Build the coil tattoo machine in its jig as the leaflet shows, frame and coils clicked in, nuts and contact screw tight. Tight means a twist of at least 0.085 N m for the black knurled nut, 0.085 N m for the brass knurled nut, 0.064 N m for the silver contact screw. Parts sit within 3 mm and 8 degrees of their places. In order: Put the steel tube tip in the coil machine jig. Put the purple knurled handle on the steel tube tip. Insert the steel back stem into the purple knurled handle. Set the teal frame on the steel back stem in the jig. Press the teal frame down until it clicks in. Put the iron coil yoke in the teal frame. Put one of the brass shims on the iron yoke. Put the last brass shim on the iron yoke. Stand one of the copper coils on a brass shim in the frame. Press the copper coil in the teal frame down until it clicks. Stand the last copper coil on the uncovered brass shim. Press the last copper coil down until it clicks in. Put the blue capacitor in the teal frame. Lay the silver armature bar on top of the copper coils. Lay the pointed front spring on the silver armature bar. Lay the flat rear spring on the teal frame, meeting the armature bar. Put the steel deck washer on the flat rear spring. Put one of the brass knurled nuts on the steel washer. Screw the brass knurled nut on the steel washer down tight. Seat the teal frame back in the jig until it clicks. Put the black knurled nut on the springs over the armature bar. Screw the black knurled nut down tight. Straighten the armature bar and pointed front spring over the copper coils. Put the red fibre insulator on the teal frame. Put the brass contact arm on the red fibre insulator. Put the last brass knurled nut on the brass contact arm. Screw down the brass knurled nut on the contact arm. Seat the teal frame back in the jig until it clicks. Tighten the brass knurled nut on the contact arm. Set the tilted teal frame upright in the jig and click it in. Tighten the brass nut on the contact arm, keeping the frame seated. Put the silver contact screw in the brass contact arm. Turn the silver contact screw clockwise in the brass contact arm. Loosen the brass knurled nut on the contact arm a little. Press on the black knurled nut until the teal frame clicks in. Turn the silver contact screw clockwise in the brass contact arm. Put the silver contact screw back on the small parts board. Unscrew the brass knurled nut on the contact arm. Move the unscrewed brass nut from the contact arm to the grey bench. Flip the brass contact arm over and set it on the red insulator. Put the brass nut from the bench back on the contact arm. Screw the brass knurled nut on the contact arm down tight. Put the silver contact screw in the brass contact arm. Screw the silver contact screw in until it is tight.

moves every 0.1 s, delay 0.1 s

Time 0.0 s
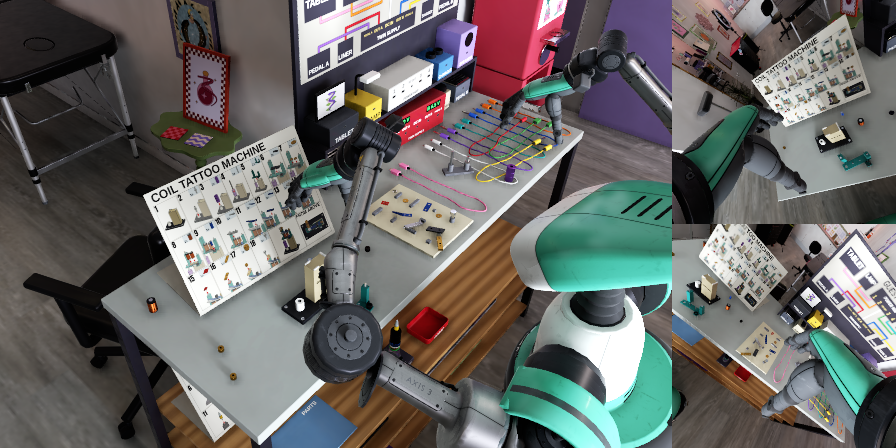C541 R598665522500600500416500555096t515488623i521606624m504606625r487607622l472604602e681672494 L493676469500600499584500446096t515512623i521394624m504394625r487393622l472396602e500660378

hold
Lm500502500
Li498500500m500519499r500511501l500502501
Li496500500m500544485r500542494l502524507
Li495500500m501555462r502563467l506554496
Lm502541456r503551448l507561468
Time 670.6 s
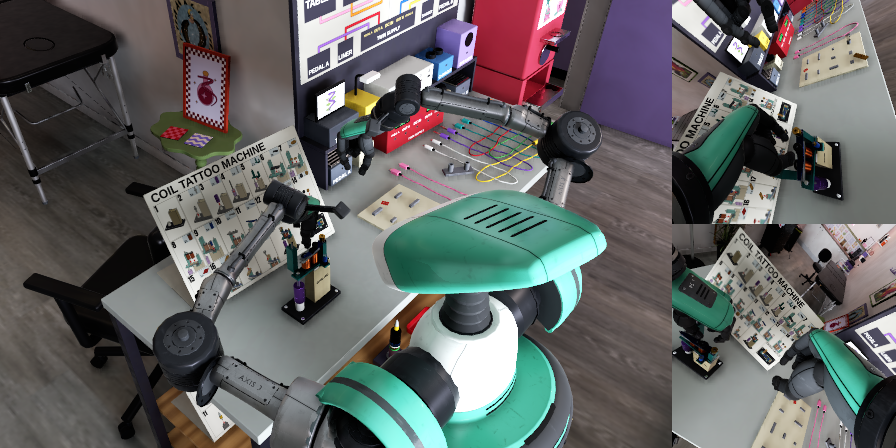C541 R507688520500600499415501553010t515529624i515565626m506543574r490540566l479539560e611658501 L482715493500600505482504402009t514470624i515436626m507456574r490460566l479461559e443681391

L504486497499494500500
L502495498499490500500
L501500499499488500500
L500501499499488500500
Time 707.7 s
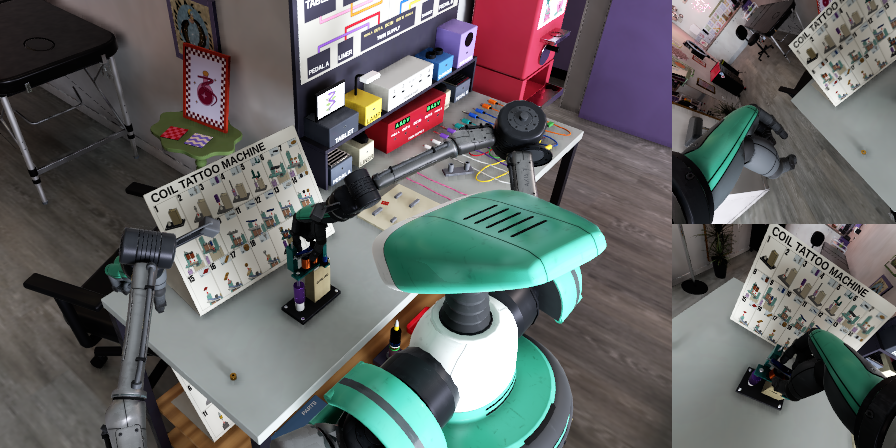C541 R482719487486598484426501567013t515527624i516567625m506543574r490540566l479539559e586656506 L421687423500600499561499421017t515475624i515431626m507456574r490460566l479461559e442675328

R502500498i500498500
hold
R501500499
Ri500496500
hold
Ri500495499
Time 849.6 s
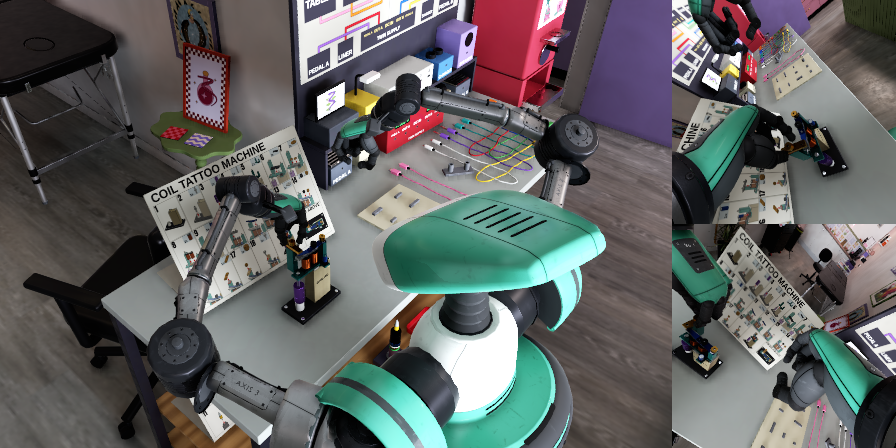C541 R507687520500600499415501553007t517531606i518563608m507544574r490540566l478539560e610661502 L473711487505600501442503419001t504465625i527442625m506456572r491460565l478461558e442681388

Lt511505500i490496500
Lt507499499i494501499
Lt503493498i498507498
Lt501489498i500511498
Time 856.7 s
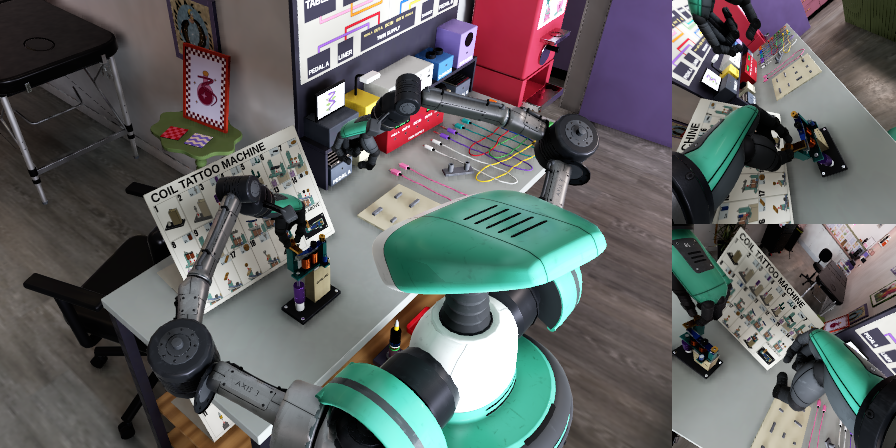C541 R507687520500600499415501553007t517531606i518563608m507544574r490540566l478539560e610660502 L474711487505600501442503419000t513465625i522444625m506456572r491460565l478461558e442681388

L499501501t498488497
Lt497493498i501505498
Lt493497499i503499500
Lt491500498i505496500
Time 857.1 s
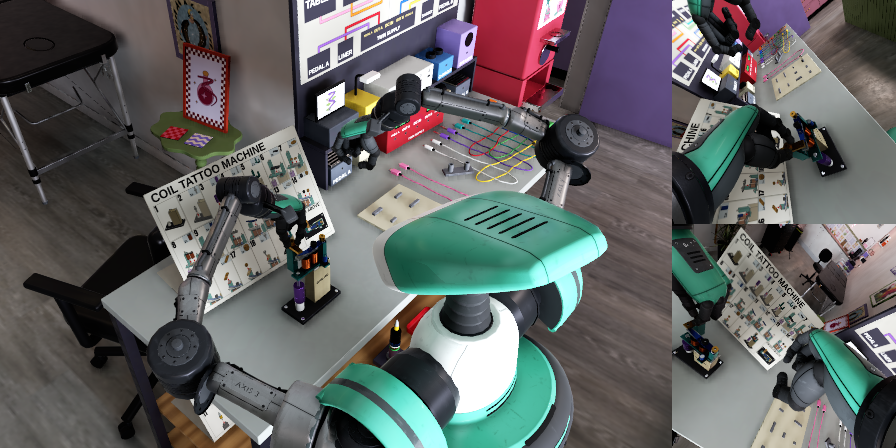C541 R507687520500600499415501553007t517531606i518563608m507544574r490540566l478539560e610660502 L474711487505600501442503419000t511464625i525447625m506456572r491460565l478461558e442681388

Lt494501499i502495500
Lt502505499i498494500
Lt508507500i492494500
Lt511506500i490495500
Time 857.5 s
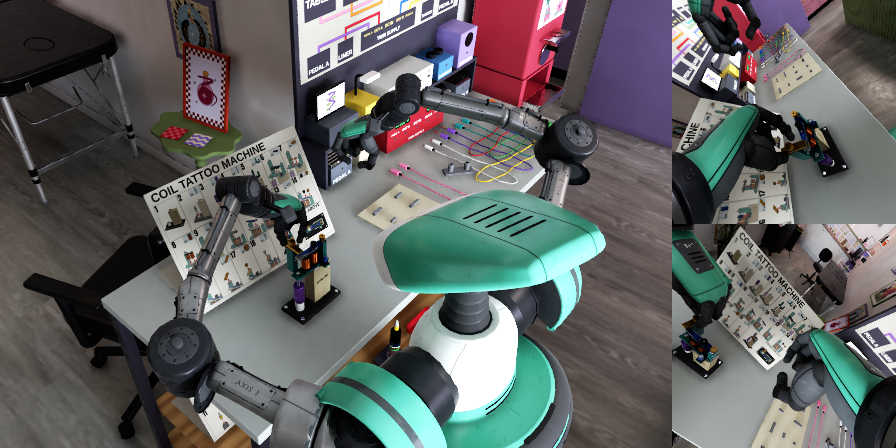C541 R507688520500600499415501553007t517531606i518563608m507544574r490540566l478539560e610661502 L473712487505600501442503419003t505466624i526440625m506456572r491460565l478461558e442681389

Lt499499500i501501500
Lt499499500i500500501m500500501l500500501
Lt503501500i496499500m500500502r500500501
hold
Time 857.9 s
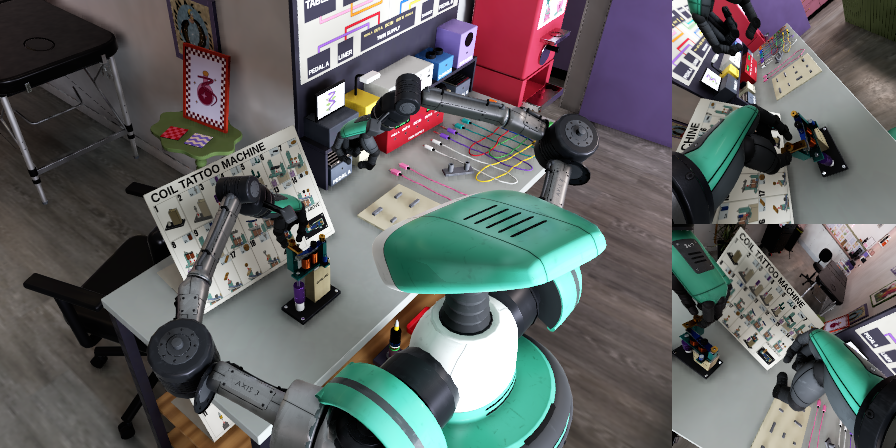C541 R507687520500600499415501553007t517531606i518563608m507544574r490540566l478539560e610660502 L473712487505600501442503419006t509468624i522438626m506456573r491460565l478461559e442681388

L500499499500498500500
L501499499501494500500i498499500
L501500499501491500500t501500500
L500500499500489501500
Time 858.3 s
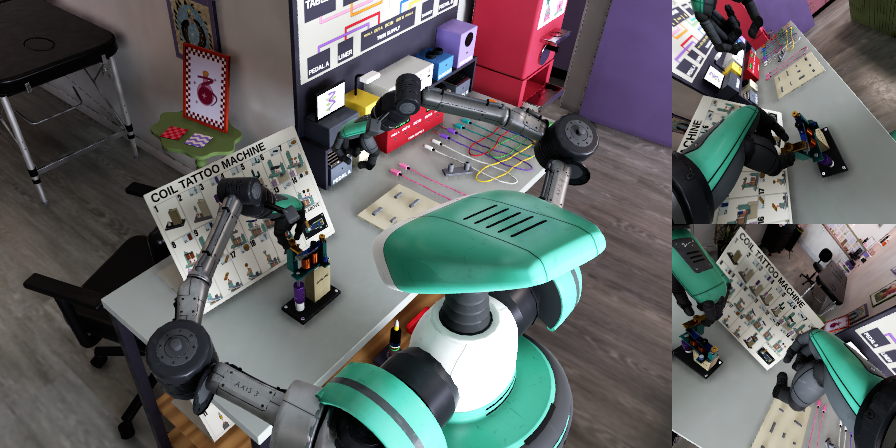C541 R507687520500600499415501553007t517531606i518563608m507544574r490540566l478539560e610660502 L474711487505600502446504416009t514470624i516436625m506456574r491460566l478461559e442681388

L500500500500489501500
L500500500501488501500
L500500500501488501500
L500500499501488501500e499489494
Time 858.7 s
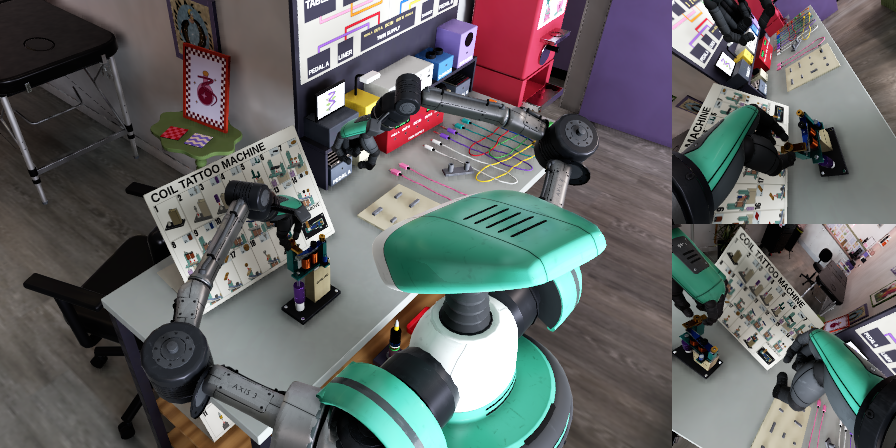C541 R507688520500600499415501553007t517531606i518563608m507544574r490540566l478539560e610660502 L473712487503600503460504408009t515470624i515436625m506456574r491460566l478461559e441679385

L501500499500490501500
L500499499500491501500
L500500499500494500500
L500500500
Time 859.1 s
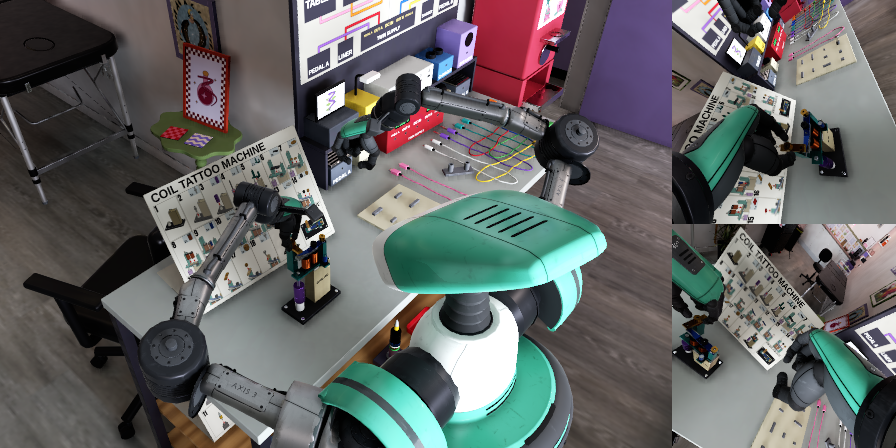C541 R507687520500600499415501553007t517531606i518563608m507544574r490540566l478539560e610660502 L473712487501600503473504404009t515470624i515436625m506456574r491460566l478461559e440676383

L500500500
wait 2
Lt500495500i500504500
hold
Li500504500
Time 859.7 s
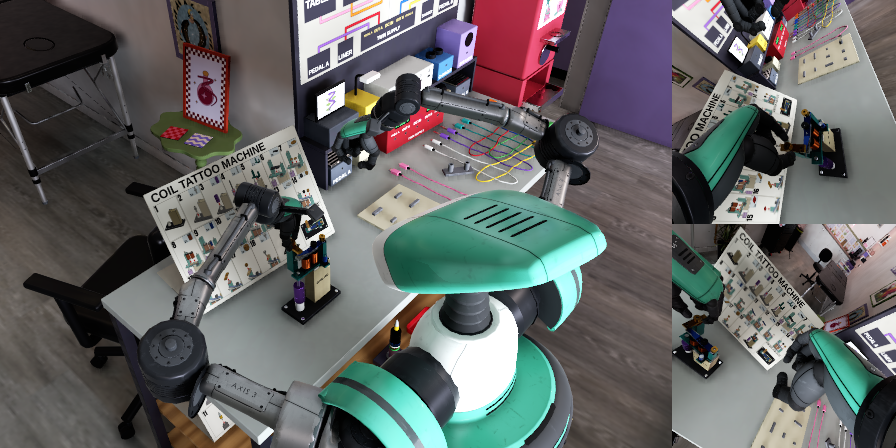C541 R507687520500600499415501553007t517531606i518563608m507544574r490540566l478539560e610660502 L473712487502600503474504403008t515469624i515437625m506456574r491460566l478461559e440676383

Lt500496500i501504500
Lt500501500i500503500
Lt500496499i500504499
Lt501492497i501507497m500500497r499500497l501500498
Li501507497
Lt500491497i501508497m500500497r500500497l501499497
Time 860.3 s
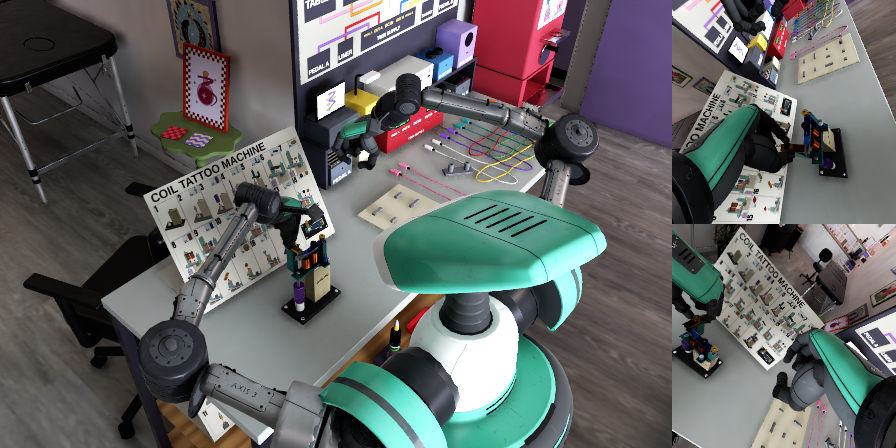C541 R507688520500600499415501553007t517531606i518563608m507544574r490540566l478539560e610660502 L473712487502600503474504403002t515466624i516441625m507456572r490460564l479461558e440676383

Li501508498m500500497r500500497
Lt500492498m500500497l500500498
Lm500500497r500500497l500500498
hold
Lm500500497r500499497l500499498
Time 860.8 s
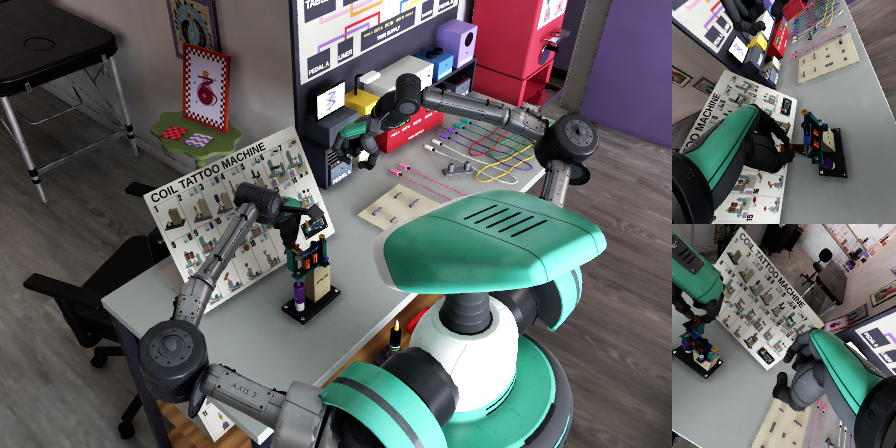C541 R507687520500600499415501553007t517531606i518563608m507544574r490540566l478539560e610660502 L473712487502600503474504403002t515465624i516441625m507456568r490460560l479460555e440676383

hold
Lm500500497r500499498l500499498
hold
Lm500499497r500499498l500499498
hold
Lt501489497i502511497m500500499r499499499
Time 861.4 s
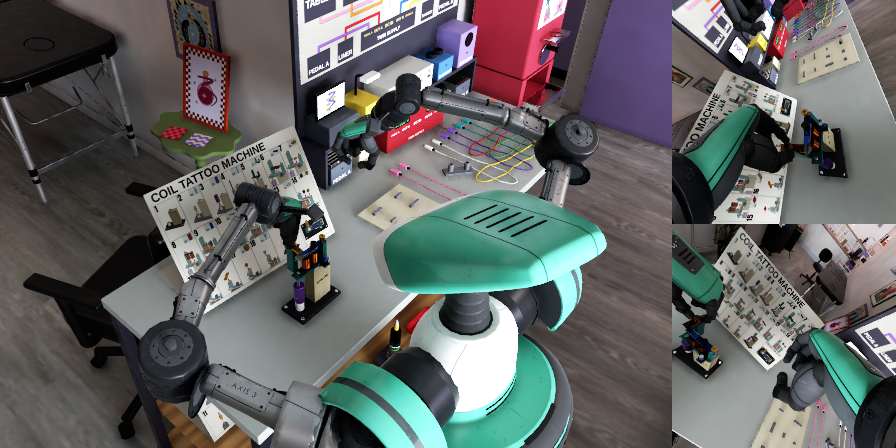C541 R507687520500600499415501553007t517531606i518563608m507544574r490540566l478539560e610660502 L473712487502600503474504403002t515465624i516441625m507455564r490458557l478458552e440676383

Lt502480493i504519492m500501501r499499501l501501501
Lt503473489i505526488r500499501
Lt503473488i504527487r500499500
Lt503473488m500499499l500499499
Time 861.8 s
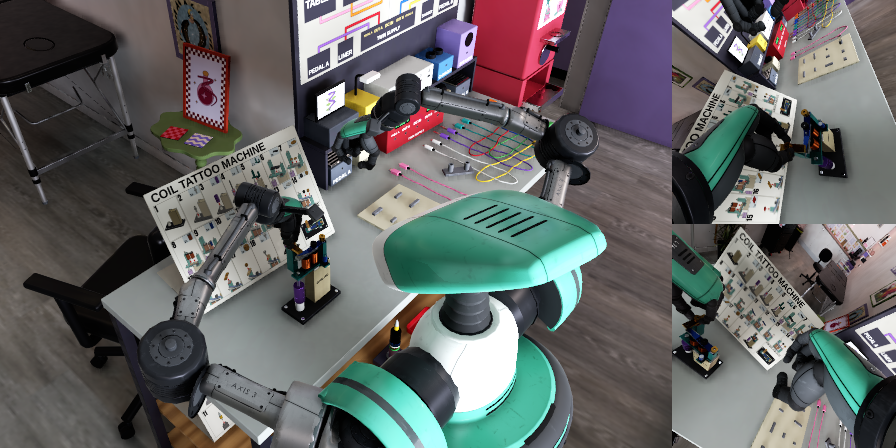C541 R507687520500600499415501553007t517531606i518563608m507544574r490540566l478539560e610660502 L474712487502600503474504403000t515464624i517442625m507456564r490457557l479459552e440676383

hold
Lr500500499
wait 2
L499499500500503500500
L498499500500507500500
L498500501500509500500
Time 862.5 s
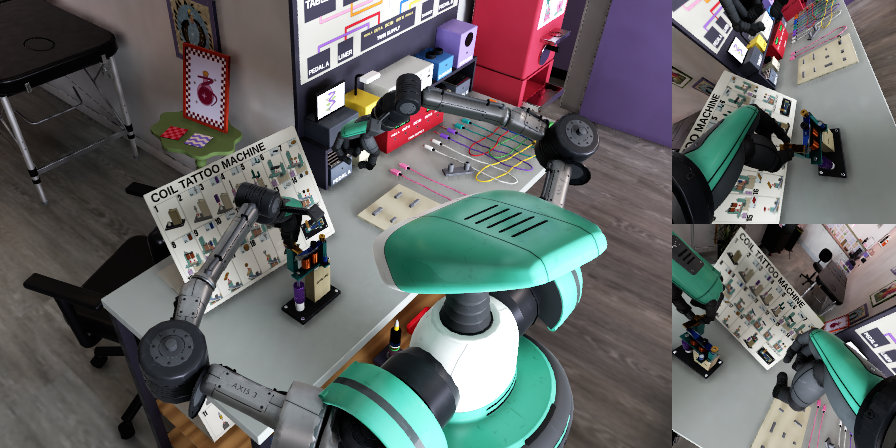C541 R507687520500600499415501553007t517531606i518563608m507544574r490540566l478539560e610660502 L474712487502600503473504404000t515464624i517442625m507455563r490457556l478458551e440676383

L498500501501509500500
L499499500
L499499500500502500500
hold
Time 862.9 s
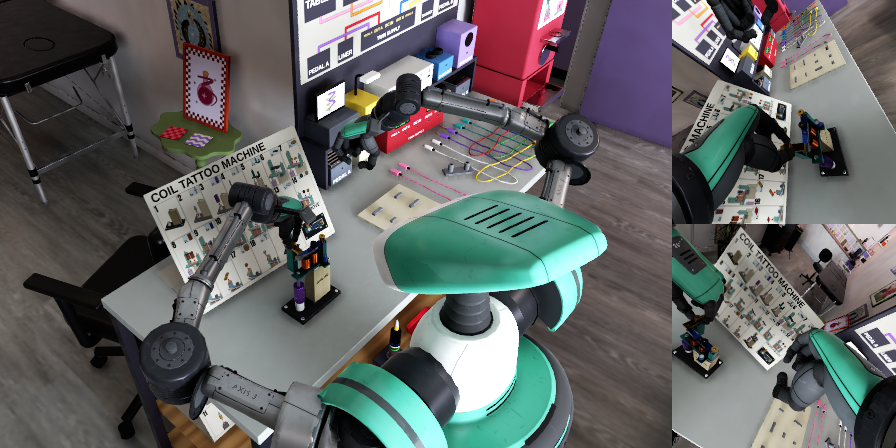C541 R507687520500600499415501553007t517531606i518563608m507544574r490540566l478539560e610660502 L474712487502600504463504407000t517464624i517442625m507455563r490457556l478458551e440678384

hold
hold
L498500500500504500500
L498500500500508500500
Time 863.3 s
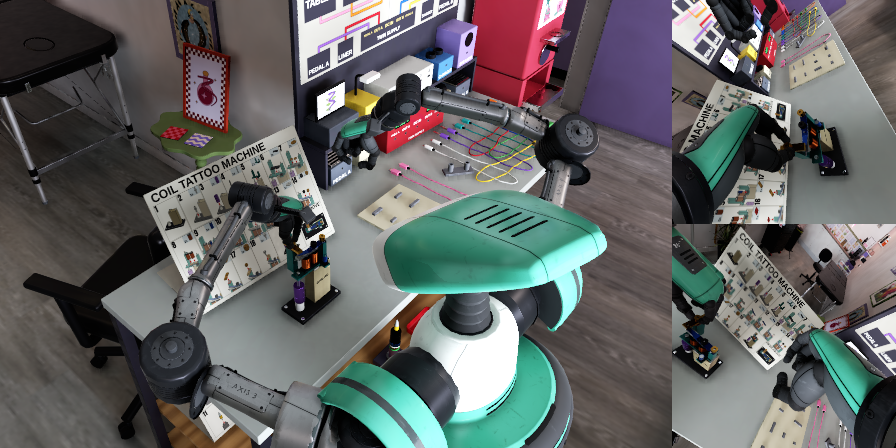C541 R507687520500600499415501553007t517531606i518563608m507544574r490540566l478539560e610660502 L474712487502600503463504407000t517464624i517442625m507455563r490457556l478458551e440678384

L498500501500509500500
L499499501500509500500
L499499500
hold
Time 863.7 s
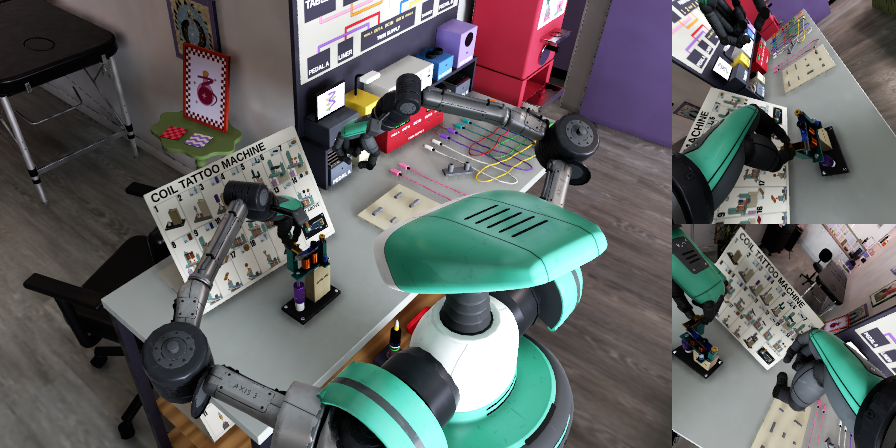C541 R507687520500600499415501553007t517531606i518563608m507544574r490540566l478539560e610660502 L473712487502600503452504412000t518464624i517442625m507455563r490457556l478458551e441680385

hold
hold
L498500500500504500500
L498500501500508500500
L498500501500509500500
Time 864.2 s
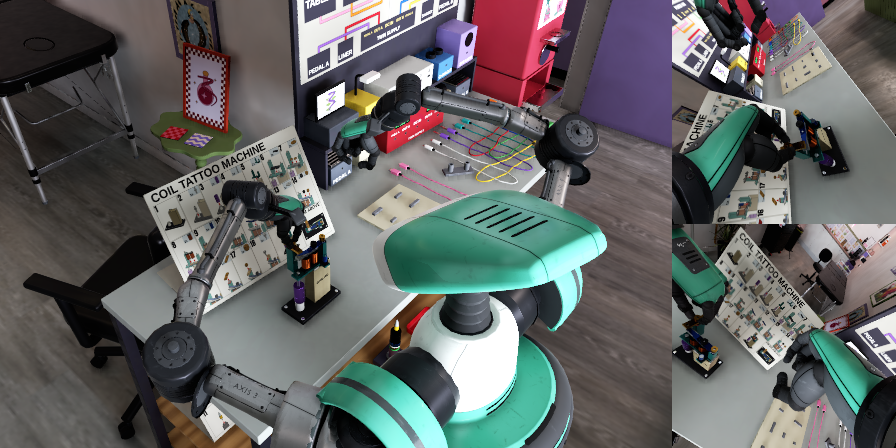C541 R507687520500600499415501553007t517531606i518563608m507544574r490540566l478539560e610660502 L473712487502600503449504414000t518464624i517442625m507455563r490457556l478458551e441680386

L499500500500509500500
L499499500t498474488
L499499500500503500500
hold
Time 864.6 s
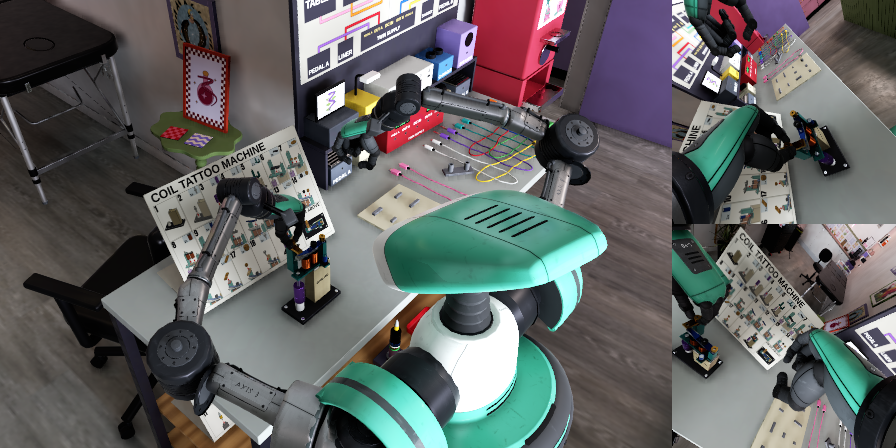C541 R507687520500600499415501553007t517531606i518563608m507544574r490540566l478539560e610660502 L473712487503600502440504420000t520463624i516442625m507455563r490457556l478458551e442682388

hold
Lt497481492i503521491
Lt499493498i501507498
Lt500501500i500499500
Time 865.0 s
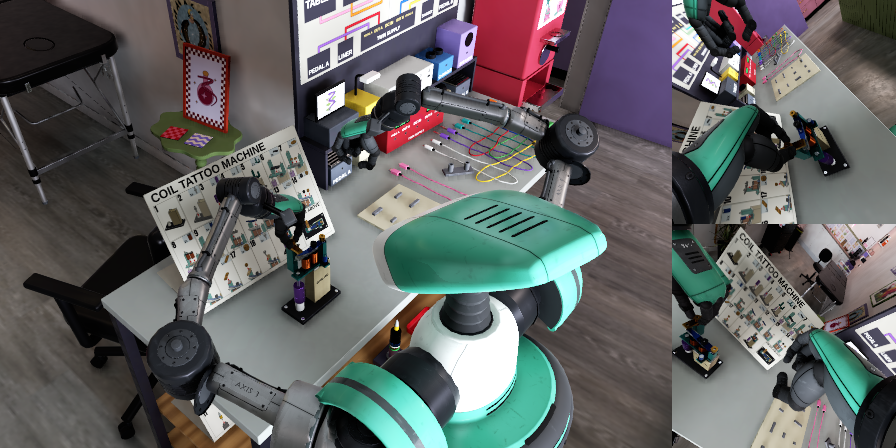C541 R507687520500600499415501553007t517531606i518563608m507544574r490540566l478539560e610660502 L473712487503600502440504420000t519464624i517442625m507455563r490457556l478458551e442682388

Lt500501500i499499500
Lt500501500i500499500
Lt500502500i500499500
Lt500503499i500497499
hold
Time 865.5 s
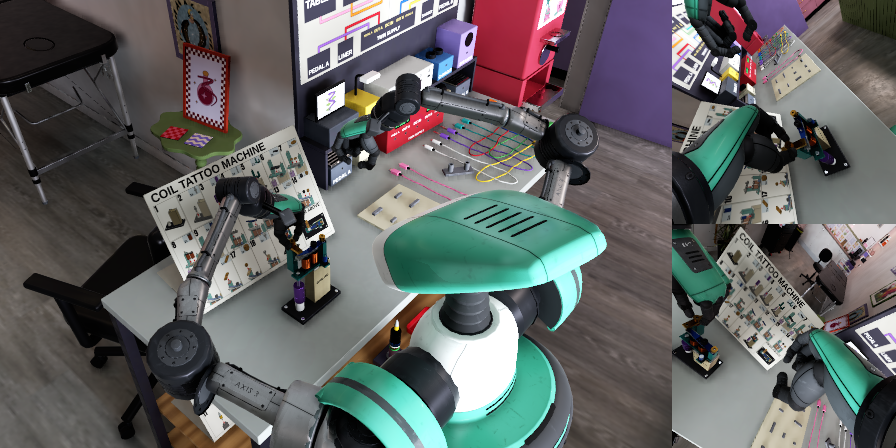C541 R507687520500600499415501553007t517531606i518563608m507544574r490540566l478539560e610660502 L473712487503600503440504420005t520467624i516438626m507455563r490457556l478458551e442682388

Lt499502500i499499500m500500502r500501501l500501501
Lt497502501m500501505r500501502l500500503
Li499500500m500501506r500502506l500501504
Lt497501501m499501506r500501504l501502506
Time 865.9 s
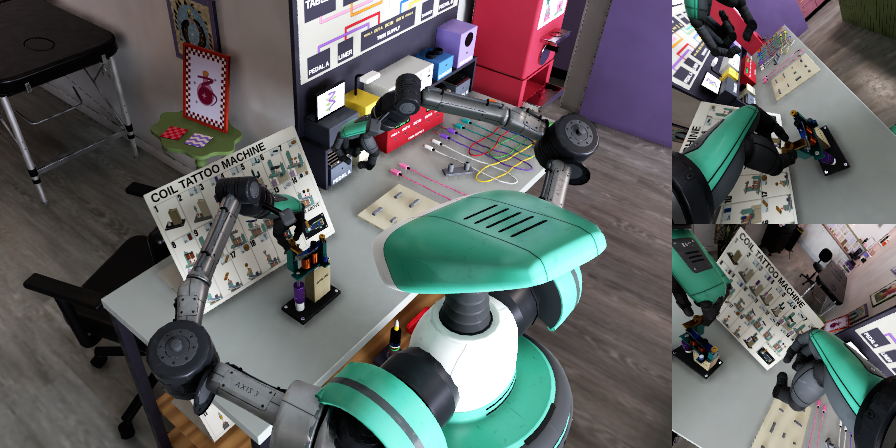C541 R507687520500600499415501553007t517531606i518563608m507544574r490540566l478539560e610660502 L473712487503600502440504420009t518470624i516437626m507456566r490458558l478458553e442682388

Lm499499504r500502504
Lm500499503r500502503l500501502
Lm500500502r500501503l500500502
Lm500500502
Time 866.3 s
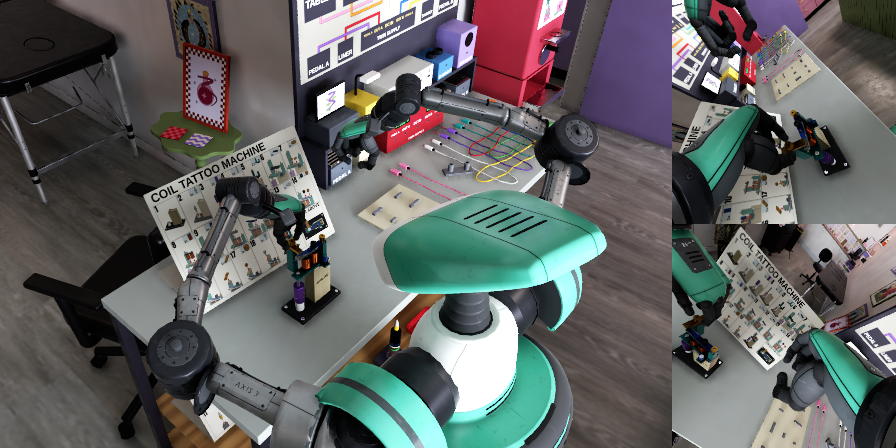C541 R507687520500600499415501553007t517531606i518563608m507544574r490540566l478539560e610660502 L473712487503600502440504420010t516470625i515436625m506455571r490461564l478460558e442682388

L500500500t499494499i500504500m500501503r500499502l501501502
Lr500499502
L501501500t499494499i500504500
Lt500496500i501505500
Lt501496499i501505499
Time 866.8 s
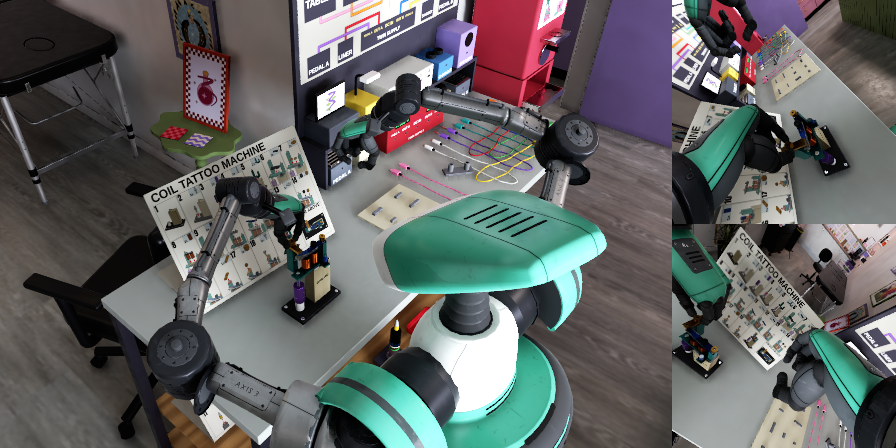C541 R507687520500600499415501553007t517531606i518563608m507544574r490540566l478539560e610660502 L473712487503600502440504420003t515466624i515439625m506456574r490460566l479461560e442682388

Lt502485494i503515494m500500497r500500497l500499498
Lt504474489i505525488l501500497
Lt504473487i505526487m500500497r500500497l501500497
Lt504472488m500500497r500500497l501500497
L500499499500501500500m500500497r500500497
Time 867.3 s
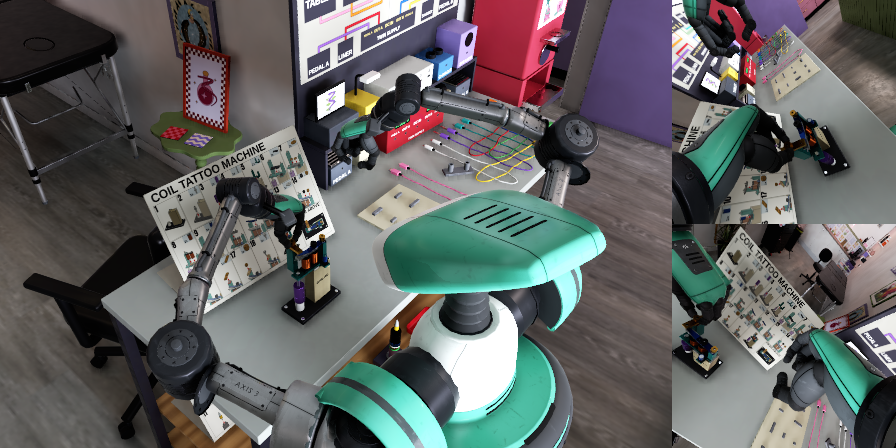C541 R507688520500600499415501553007t517531606i518563608m507544574r490540566l478539560e610660502 L473712487503600502440504420000t515464624i516442625m507456571r490460563l479461557e442682388

L500499500500507500500i505526488m500500497r500500497l500500498
L500499500500514500500m500500497r500500497l500500498e504501508
L500499500500512500500
Lm500500497r500499497l500499498
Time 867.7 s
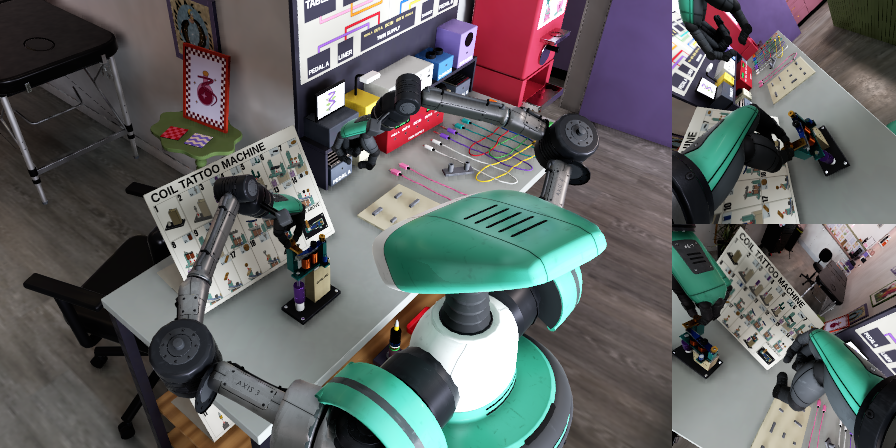C541 R507688520500600499415501553007t517531606i518563608m507544574r490540566l478539560e610660502 L473712487503600502433504426000t516464624i516442625m507456568r490460560l479461554e443682390

hold
L501500499t501473488m500500497l500499498
hold
Li505527487m500499498r499499499l500499499
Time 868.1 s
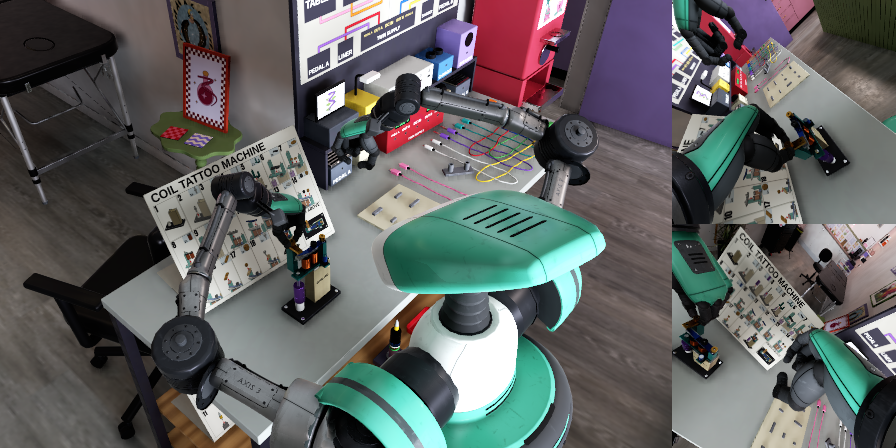C541 R507687520500600499415501553007t517531606i518563608m507544574r490540566l478539560e610661502 L473712487503600502429504429000t516464624i516441625m507456564r491459557l479460552e443682391

L501499500500504500500
L501499500500511500500
L501500500500512500500r500498499l500499500
hold
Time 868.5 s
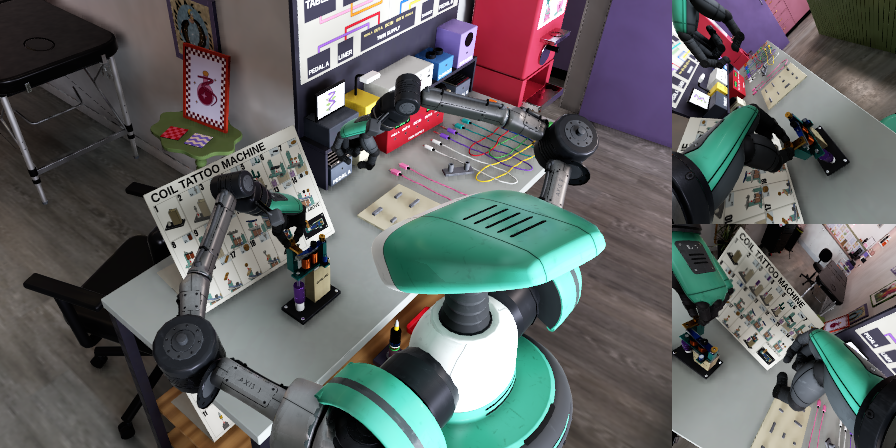C541 R507687520500600499415501553007t517531606i518563608m507544574r490540566l478539560e610661502 L473712487503600502425504434000t516464624i516441625m507455563r490458556l478459551e444683392

L501499499500502500500
L501499499
hold
L501499500500502500500
L501499499500507500500
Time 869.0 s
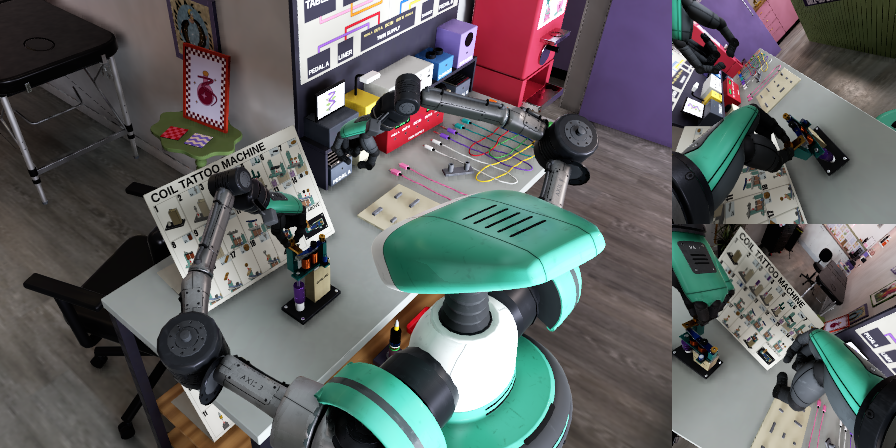C541 R507688520500600499415501553007t517531606i518563608m507544574r490540566l478539560e610661502 L473712487504600502421504439000t515463624i516441625m507455563r490457556l478458551e444683393

L501500499500512500500
L501499499500510500500t506474488
L502499498
hold
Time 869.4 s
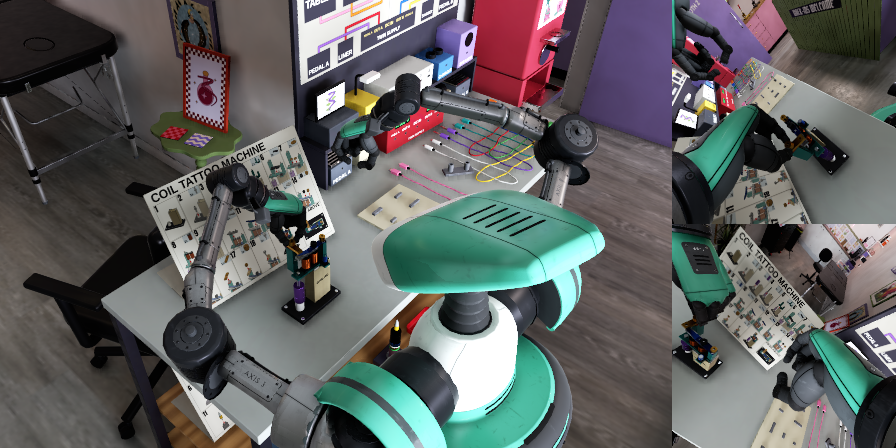C541 R507688520500600499415501553007t517531606i518563608m507544574r490540566l478539560e610661502 L473712488504600502415504448000t513463623i516442625m507455563r490457556l478458551e446684397

hold
hold
L501499499
hold
hold
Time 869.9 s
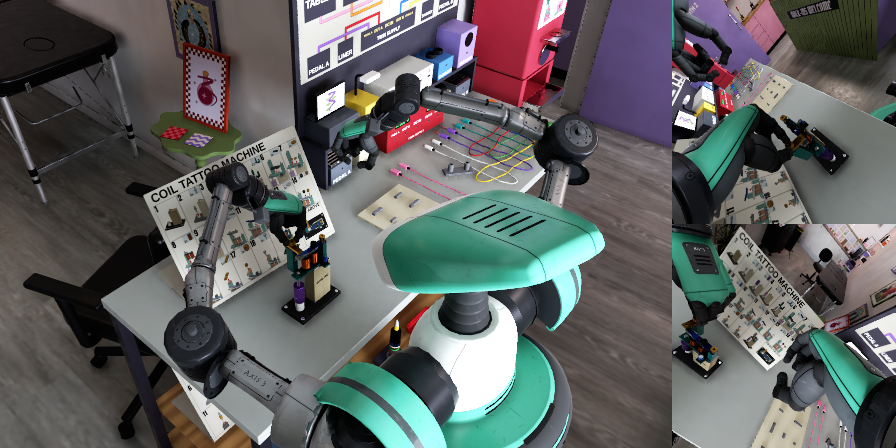C541 R507688520500600499415501553007t517531606i518563608m507544574r490540566l478539560e610661502 L473712488504600502414504449000t514463623i516442625m507455563r490457556l478458551e446684397

hold
Lt504484494i503517493
Lt500497499i500503499
Lt500501500i500499500
Lt500501500i499499500
Lt500501500i500498500
Lt500501500
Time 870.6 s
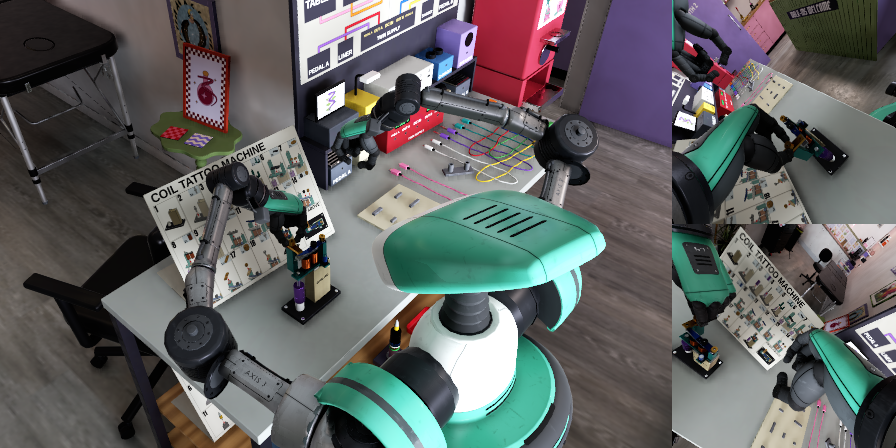C541 R507687520500600499415501553007t517531606i518563608m507544574r490540566l478539560e610661502 L473712487504600501414504449004t514466624i516439625m507455563r490457556l478458551e446684397

Lt501502499i500497499
Lt501502499
Li500499500
Lt500502501m500501503r500501502l500501501
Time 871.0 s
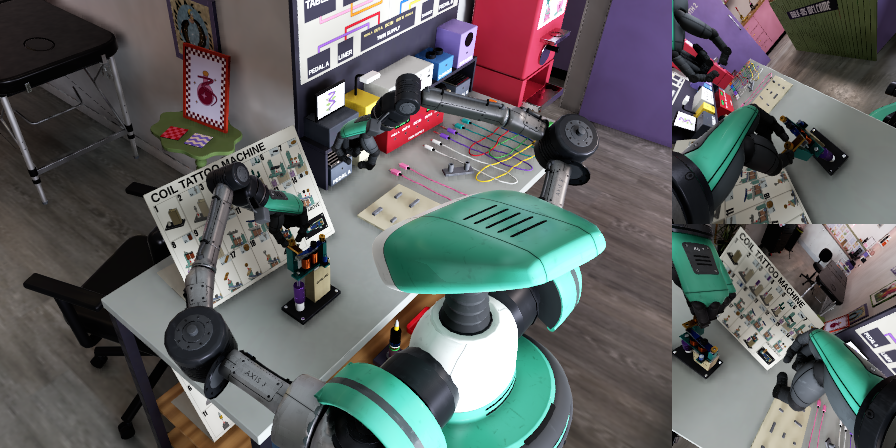C541 R507687520500600499415501553007t517531606i518563608m507544574r490540566l478539560e610661502 L473712487504600501414504449007t514468623i516437625m507455563r490457556l478458551e446684397

Lt500502501i499500501m500501507r500504503l501502505
Lm500502507r500501505l500501503
Lm500500504r500501504l501501505
Lm499499503r500500506l501501504
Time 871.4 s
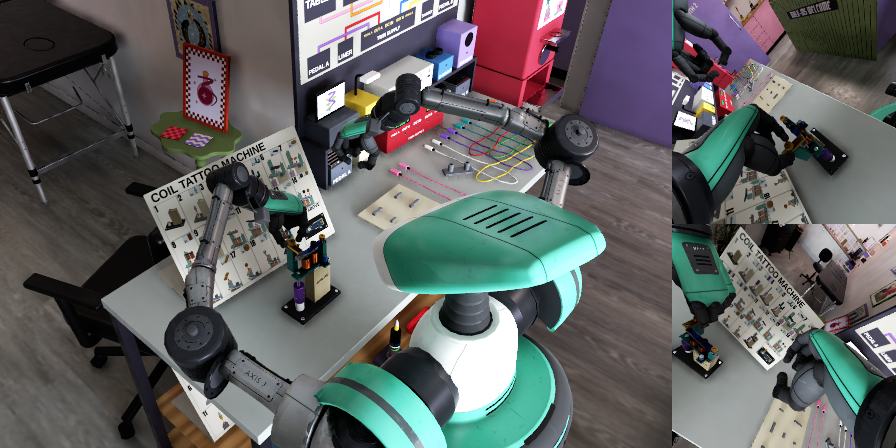C541 R507687520500600499415501553007t517531606i518563608m507544574r490540566l478539560e610661502 L473712487504600501414504449008t514470624i515436626m507457570r490459560l478460555e446684397

Lm499500502
Lm500501503r500500504l500501502
L500500499500497500500m500500502
L501500499500493500500m500500502l500500501
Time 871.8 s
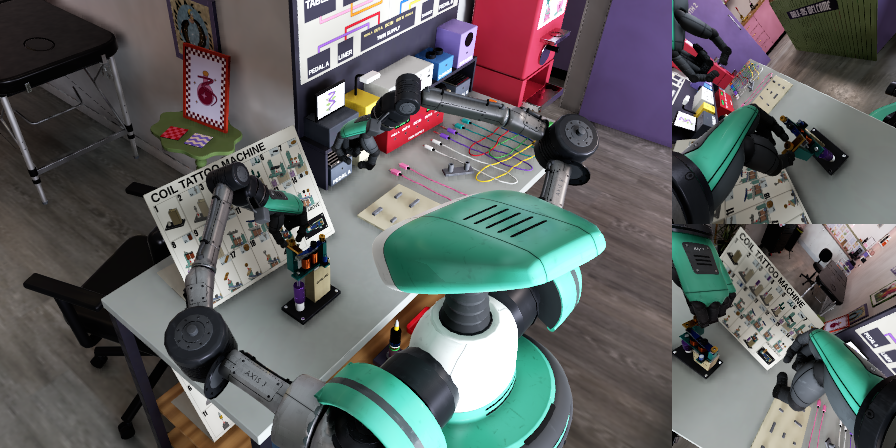C541 R507687520500600499415501553007t517531606i518563608m507544574r490540566l478539560e610661502 L473712487504600501414504449008t514470624i515436626m506457573r490460565l479461559e446684397

L501500499500490500500
L500499499500489500500
L500499499500488500500
L500500500500488501500
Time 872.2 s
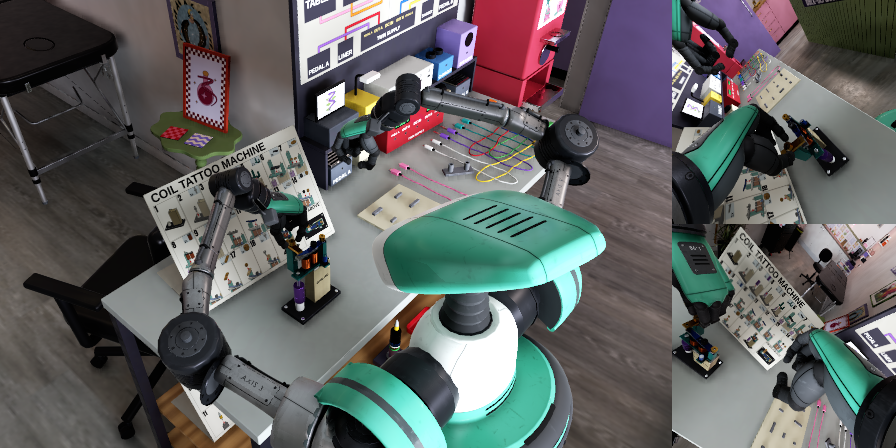C541 R507687520500600499415501553007t517531606i518563608m507544574r490540566l478539560e610661502 L473712487503600502422504437008t514470624i515436626m506457574r490460566l479461559e445684394

L501500500500488500500
L500499499500488500500
L500499499500488500500
L500499499500488500500
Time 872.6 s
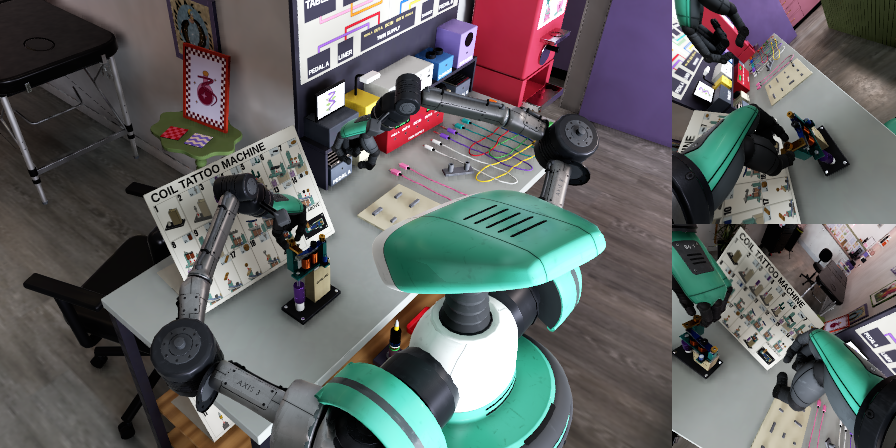C541 R507688520500600499415501553007t517531606i518563608m507544574r490540566l478539560e610661502 L473712487503600502434503425008t514470624i515436626m506457574r490460566l479461559e443683390

L501500500500488500500e497493492
L501500500501488500500
L500499500501488500500
L500500499500488500500
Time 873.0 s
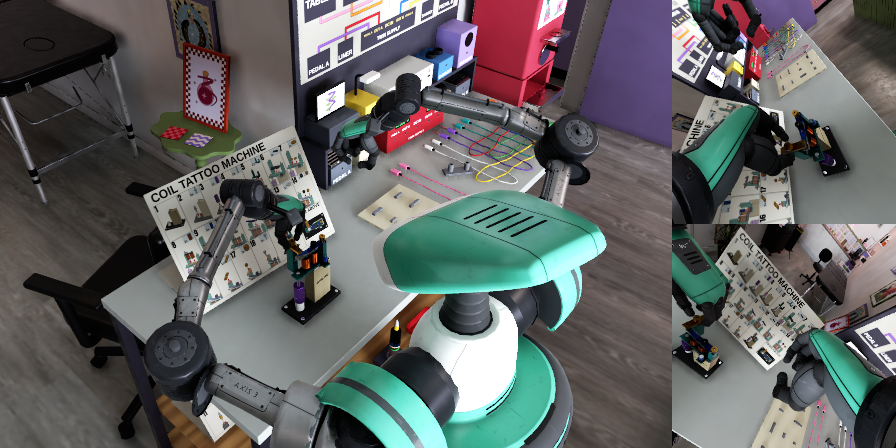C541 R507687520500600499415501553007t517531606i518563608m507544574r490540566l478539560e610660502 L474712487502600503449504414008t514470624i515436626m506457574r490460566l479461559e441680386

L500500499500488500500
L501500500500488500500
L501499500500488500500
L500499500500488500500
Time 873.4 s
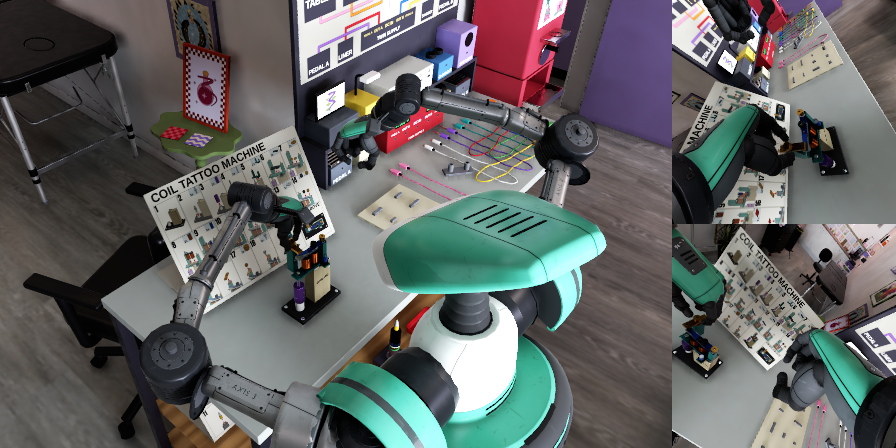C541 R507688520500600499415501553007t517531606i518563608m507544574r490540566l478539560e610660502 L474712487502600503464504407008t514470624i515436626m506457574r490460566l479461559e440678384

L500499499500490500500
L500500499500492501500
L500500499500495501500
L500500500500498500500
